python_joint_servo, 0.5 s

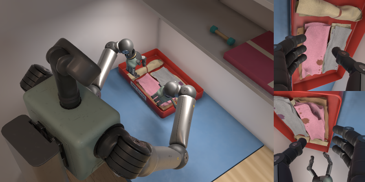R joints 39 7 -30 85 -75 -51 -60, 619 56 146, 36 48 -80, -93 20 -30, 52, tips 0 -35 145, 23 34 147, 0 34 147, -23 34 146. L joints 37 0 24 79 -75 -94 -134, 689 287 138, 41 -3 -91, 91 -10 41, 51, tips 0 35 145, 23 -34 147, 0 -34 147, -23 -34 147. Torso joints 796. Base. Camera -284 -606 1349, 50 47 -73, 69 -73 1
right.servo_j([0.683, 0.120, -0.521, 1.488, -1.318, -0.882, -1.052])
right.gripper.move(0.052)
right.move_thumb(0.000, -0.035, 0.145)
right.move_index(0.023, 0.034, 0.147)
right.move_middle(0.000, 0.034, 0.147)
right.move_ring(-0.023, 0.034, 0.146)
left.servo_j([0.639, -0.004, 0.417, 1.376, -1.307, -1.632, -2.343])
left.gripper.move(0.051)
left.move_thumb(0.000, 0.035, 0.145)
left.move_index(0.023, -0.034, 0.147)
left.move_middle(0.000, -0.034, 0.147)
left.move_ring(-0.023, -0.034, 0.147)
torso.move(0.796)
base.move(0.000, 0.000, 0.000)

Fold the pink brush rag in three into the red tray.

right.servo_j([0.670, 0.307, -0.632, 1.748, -1.271, -0.809, -0.954])
right.gripper.move(0.095)
right.move_thumb(0.000, -0.058, 0.145)
right.move_index(0.023, 0.057, 0.147)
right.move_middle(0.000, 0.057, 0.147)
right.move_ring(-0.023, 0.057, 0.147)
left.servo_j([0.461, 0.125, 0.215, 1.630, -1.120, -1.375, -2.257])
left.gripper.move(0.094)
left.move_thumb(0.000, 0.058, 0.145)
left.move_index(0.023, -0.056, 0.147)
left.move_middle(0.000, -0.056, 0.147)
left.move_ring(-0.023, -0.056, 0.147)
torso.move(0.795)
